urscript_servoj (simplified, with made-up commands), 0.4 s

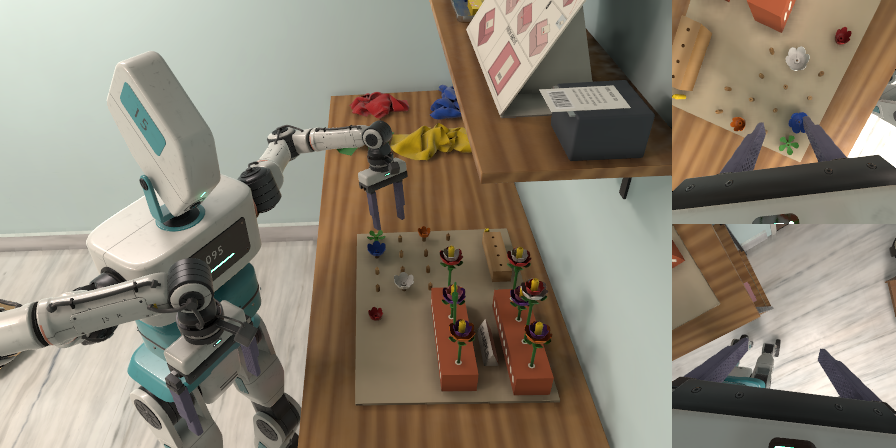R joints -31 137 57 105 132 -92 51, 383 -217 341, 0 0 -100, 0 -100 0, 128. L joints 109 125 -94 118 90 -98 -30, 221 550 143, 15 -5 -99, -39 -92 -1, 70. Torso joints 388. Base. Camera 945 -559 1164, -50 61 -61, 80 59 -8
right: servoj([-0.5366, 2.3982, 0.9978, 1.8294, 2.3007, -1.6128, 0.8834])
right: rq_move(0)
left: servoj([1.9073, 2.1786, -1.6368, 2.0546, 1.5709, -1.7068, -0.5160])
left: rq_move(116)
set_torso([0.388])
set_base([0.000, 0.000, 0.0000])

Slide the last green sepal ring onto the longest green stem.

right: servoj([-0.5376, 2.3986, 0.9973, 1.8304, 2.2992, -1.6111, 0.8838])
left: servoj([1.8902, 2.3702, -1.7200, 2.0039, 1.4973, -1.6337, -0.8067])
set_base([0.000, 0.000, 0.0002])
